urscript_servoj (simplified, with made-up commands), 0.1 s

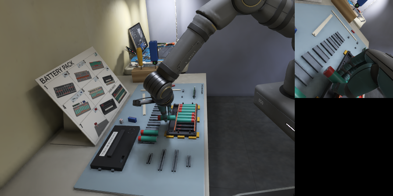R joints 3 50 9 86 132 -71 -44, 497 -90 61, -5 -7 -100, -27 -96 8, 14, tips 13 25 105, 18 51 106, 3 52 106. Torso joints 535. Base. Camera 554 582 481, 0 -89 -45, -99 6 -12
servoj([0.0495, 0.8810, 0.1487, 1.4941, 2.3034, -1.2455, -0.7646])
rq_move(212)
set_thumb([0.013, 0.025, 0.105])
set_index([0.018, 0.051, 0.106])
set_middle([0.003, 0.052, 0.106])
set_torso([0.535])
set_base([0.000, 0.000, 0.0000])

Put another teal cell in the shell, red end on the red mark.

servoj([-0.0193, 0.8057, 0.1196, 1.7195, 2.2680, -1.2688, -0.6506])
rq_move(254)
set_thumb([0.014, 0.038, 0.101])
set_index([0.017, 0.043, 0.103])
set_middle([0.003, 0.048, 0.104])
